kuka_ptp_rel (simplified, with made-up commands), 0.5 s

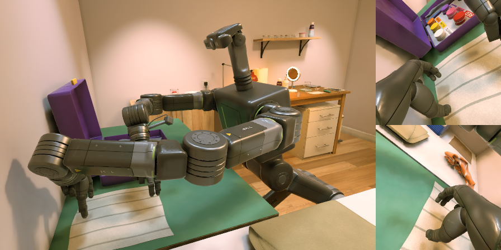R joints 105 7 -84 83 101 -59 -16, 483 154 64, -1 2 -100, -1 100 2, 64, tips 15 7 125, 24 86 125, 6 86 125, -10 41 67, -21 39 60. L joints 105 25 -82 41 121 -85 -74, 668 177 64, 0 -2 -100, -1 100 -2, 64, tips 15 -7 124, 24 -86 125, 6 -86 125, -10 -41 66, -21 -39 60. Torso joints 135. Base. Camera 541 753 440, -27 -91 -31, -95 30 -4

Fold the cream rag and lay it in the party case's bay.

R: PTP_REL {A1 -3.06, A2 -3.42, A3 -1.17, A4 -4.90, A5 -1.79, A6 1.57, A7 -2.60}
L: PTP_REL {A1 -2.41, A2 -5.49, A3 0.62, A4 -9.41, A5 -1.07, A6 0.09, A7 -5.02}
L: GRIP(64.6)
